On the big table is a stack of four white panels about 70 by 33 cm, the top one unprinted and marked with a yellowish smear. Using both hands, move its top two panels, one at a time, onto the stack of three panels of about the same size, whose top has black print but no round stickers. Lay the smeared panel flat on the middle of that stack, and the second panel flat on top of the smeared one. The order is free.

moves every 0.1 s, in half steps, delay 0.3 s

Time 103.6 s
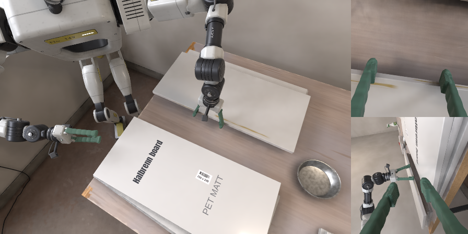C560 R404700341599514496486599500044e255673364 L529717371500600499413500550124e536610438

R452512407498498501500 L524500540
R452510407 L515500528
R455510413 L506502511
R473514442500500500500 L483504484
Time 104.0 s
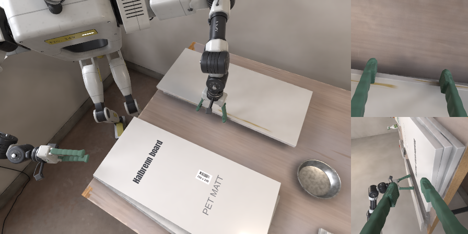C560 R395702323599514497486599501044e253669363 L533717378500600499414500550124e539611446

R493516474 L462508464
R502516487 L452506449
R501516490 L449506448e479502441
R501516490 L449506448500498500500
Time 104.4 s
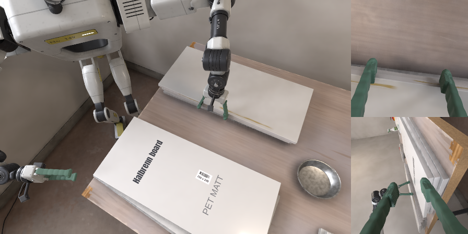C560 R384705303599514499486599500044e256668359 L534718380500600499413500550124e540612447

R501518488 L450508450
R501516490 L451508447
R501516490 L450508450500498500500
R501516490 L450508450
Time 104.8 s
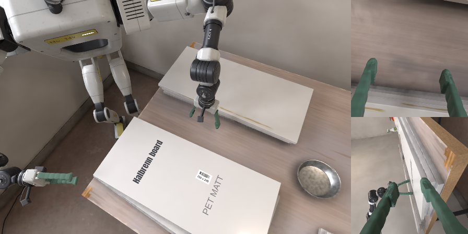C560 R385709300599514499486599500044e259669358 L523720369500600500413500549124e535611434

R501518488 L452506449
R501518488 L460504451
R501516490500498500500 L466504454
R501516490 L472502456498498501500
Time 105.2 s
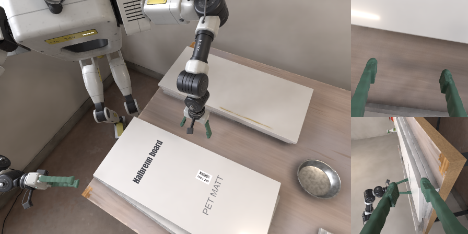C560 R385712298599514498486599500044e262671358 L512721358500600501412500548124e528611421

R501516490 L475500457
R501516490 L471498450498498501500e474510464
R500518487 L470498448498498501500e478534467
R499514489 L474498455e488548474
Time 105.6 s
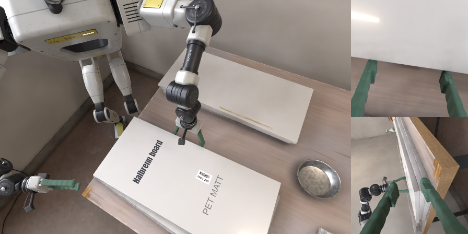C560 R385716296599514499486599499044e265672356 L505722348500600501412500547124e521612411

R501508493 L482498467497500499500e495558482
R503510496 L484498475e497570486
R500508496 L487500480496500502500e502564495
L491500484e502536499
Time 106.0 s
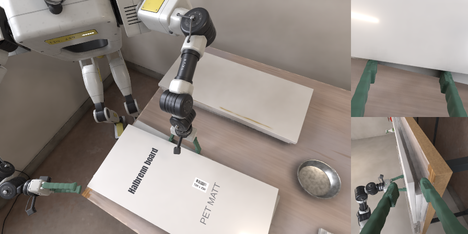C560 R385719294599514499486599499044e268674355 L500722340500600501410500545124e516618404

R499502498 Le500512500
hold
hold
hold
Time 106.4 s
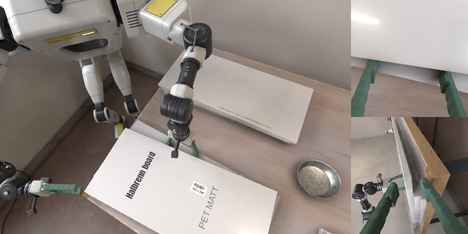C560 R385720293599514499486599499044e269674355 L497722336500600500410500543124e516630403

R499502498
hold
R499502498
hold
hold
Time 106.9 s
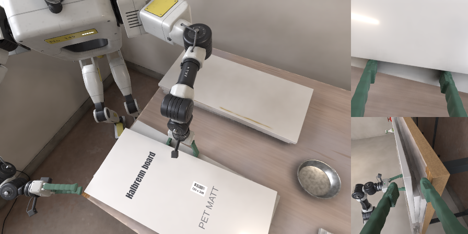C560 R385721293599514499486599499044e269674355 L497722336500600500410500543124e516630403

R527502495 L526476515499504498460e519466522
R553502492 L554452537496504497490e542436548
R563498495 L565450533489508492460e546434564
R558496498501500502500 L560462515479512486460e542446566
R555498497 L548474497474514482460e536462558
R549504499500500500460 L539486488474514482460e528480548
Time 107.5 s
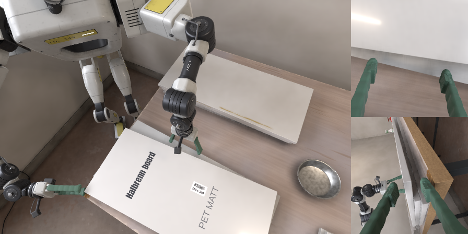C560 R391721292599514500486599500044e273675354 L503717339501600498411502545121e520623408

R531500499500500500460 L534486479473514483460e525492543
R512498501500500500460 L534486479472516481460e529506546
R500498500500500500460 L533484480472516481468
L533488480472514481500
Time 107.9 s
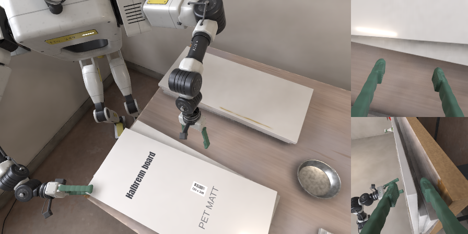C560 R402721291599514500486599500044e282677351 L513711340511598483416518551095e528615420

L533488478472514481500
R499494498 L532486478472514481500
R499476498502502504500 L533484480473514483500
R498454501503502505500 L533484480473516483500
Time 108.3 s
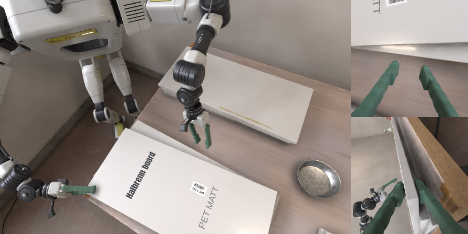C560 R404721291599514500486599500018e284676350 L520708336521590461426540554042e534616430

R499428510504502507500 L531484481472516481500
R499412519505502509500 L530484484472514481500
R497408529505504509500 L530484484470514482500
R496412531505504509500 L532484483470516482500
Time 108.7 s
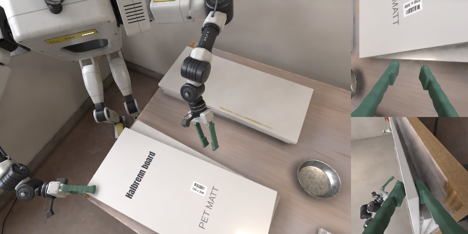C560 R404719291599517500483599501017e282674350 L528705330527575439440563550042e539620440

R496414531504504507500e461450496 L530484484472516481500
R498412530506504506500 L531486481470516482500
R501414531507504508500 L538496477470516482500
R501414531505502509500 L546506475472514481500
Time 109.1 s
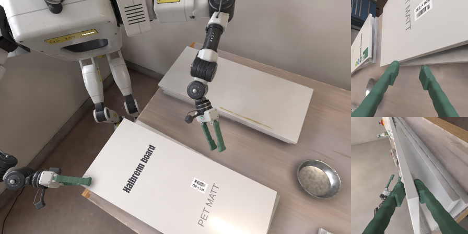C560 R405703297597526497475597506017e272665350 L535702326529556423455579541042e543627451

R503414530505502509500 L552532470475512484500e493532461
R502418529506502506500 L552554465483510489500e485522433
R501444518502502504500 L532538476490506494500e487514446
R498474508500500500500 L510512493e495510482
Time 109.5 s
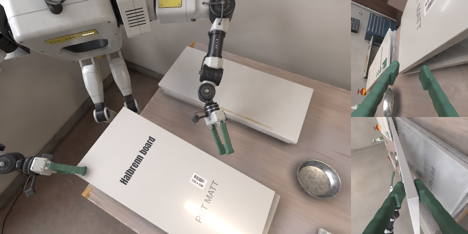C560 R405688304594533494468594511017e267656349 L544701321526536411471591528042e544634455

Le499502498
R496486502
hold
hold
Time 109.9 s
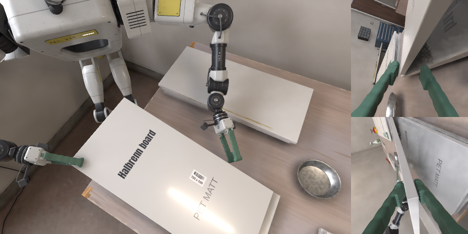C560 R406679307593537492464592515017e266650348 L551709316524527407476595522042e542637446

hold
hold
L497498504
hold
hold
